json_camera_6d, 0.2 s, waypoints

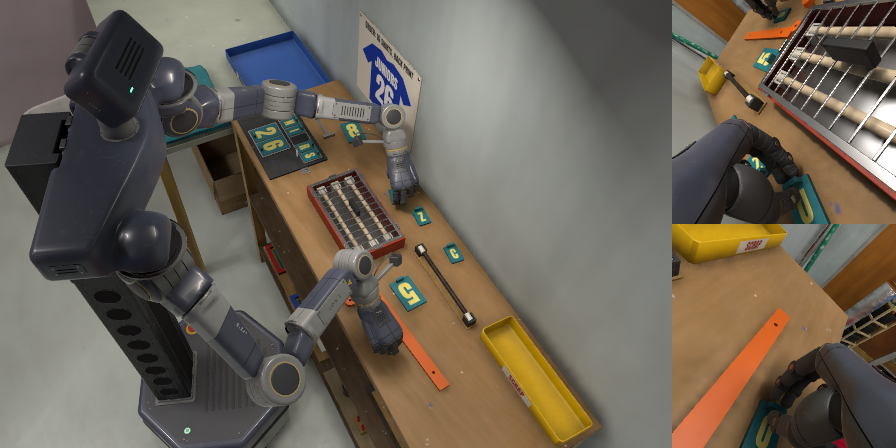R 116 277 1315, 0 60 80, 59 65 -48, 8, tips 15 35 124, 24 59 126, 7 58 126, -10 40 66, -21 39 60. L 177 -75 1579, 14 58 81, -16 -79 59, 9, tips 15 -34 124, 24 -58 126, 7 -58 125, -10 -41 66, -22 -39 60. Base. Camera 1243, 0 -60 -80
{"right": {"position": [0.116, 0.277, 1.315], "rotation": [0.806, -0.473, 0.356, 0.592, 0.647, -0.481], "gripper": 0.008, "thumb": [0.015, 0.035, 0.124], "index": [0.024, 0.059, 0.126], "middle": [0.007, 0.058, 0.126], "ring": [-0.010, 0.040, 0.066], "little": [-0.021, 0.039, 0.060]}, "left": {"position": [0.177, -0.075, 1.579], "rotation": [-0.978, 0.208, 0.017, -0.157, -0.790, 0.593], "gripper": 0.009, "thumb": [0.015, -0.034, 0.124], "index": [0.024, -0.058, 0.126], "middle": [0.007, -0.058, 0.125], "ring": [-0.010, -0.041, 0.066], "little": [-0.022, -0.039, 0.060]}, "base": [0.000, 0.000, 0.000]}

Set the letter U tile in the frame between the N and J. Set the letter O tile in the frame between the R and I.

{"right": {"position": [0.116, 0.279, 1.317], "rotation": [0.801, -0.479, 0.359, 0.598, 0.640, -0.482], "gripper": 0.000, "thumb": [0.015, 0.039, 0.124], "index": [0.024, 0.053, 0.126], "middle": [0.007, 0.052, 0.126], "ring": [-0.010, 0.040, 0.066], "little": [-0.021, 0.039, 0.060]}, "left": {"position": [0.177, -0.073, 1.581], "rotation": [-0.979, 0.203, 0.012, -0.157, -0.792, 0.591], "gripper": 0.000, "thumb": [0.015, -0.038, 0.124], "index": [0.024, -0.052, 0.126], "middle": [0.007, -0.053, 0.125], "ring": [-0.010, -0.041, 0.066], "little": [-0.021, -0.039, 0.059]}, "base": [0.000, 0.000, -0.001]}
